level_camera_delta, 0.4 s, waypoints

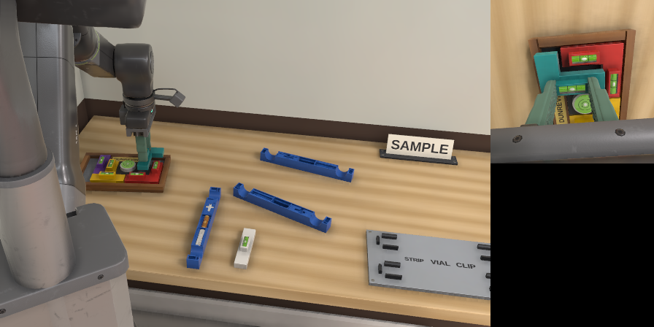R -221 698 1044, 0 100 0, -2 0 -100, 35. Camera 760, 1 57 82, 100 -2 0

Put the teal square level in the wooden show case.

R500519499500500500491
